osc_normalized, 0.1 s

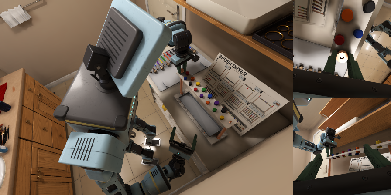R 356 -74 196, 18 71 68, 93 -35 13, 99. L 338 285 271, 0 0 -100, -77 -63 0, 25. Base. Camera 339 -306 906, -24 51 -82, 97 14 -20

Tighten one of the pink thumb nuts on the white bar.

[0.000, 0.000, 0.000, 0.000, 0.000, 0.000, -0.81, 0.000, 0.000, 0.000, 0.000, 0.000, 0.000, 1.00, 0.000, 0.000, 0.000]
